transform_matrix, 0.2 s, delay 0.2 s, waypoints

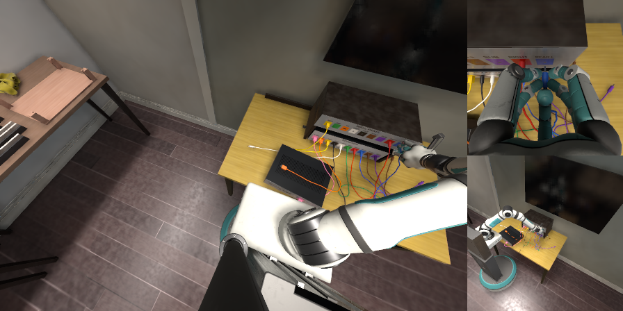R 613 -422 958, 68 0 -73, -59 -58 -55, 20, tips 0 -23 147, 22 -7 147, 9 7 144, 12 -17 93, -9 -6 143. Base. Camera -2 207 1638, 39 16 -91, 37 -93 0
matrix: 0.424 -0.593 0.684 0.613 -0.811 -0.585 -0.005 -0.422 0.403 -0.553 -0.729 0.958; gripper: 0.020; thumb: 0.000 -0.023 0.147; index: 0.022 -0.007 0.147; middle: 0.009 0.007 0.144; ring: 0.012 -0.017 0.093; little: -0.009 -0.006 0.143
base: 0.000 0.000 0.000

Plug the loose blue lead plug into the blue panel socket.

matrix: 0.427 -0.599 0.677 0.626 -0.811 -0.585 -0.006 -0.422 0.400 -0.547 -0.736 0.957; gripper: 0.005; index: 0.021 -0.007 0.146; middle: -0.003 -0.003 0.135; ring: 0.012 -0.017 0.094; little: 0.004 0.002 0.133
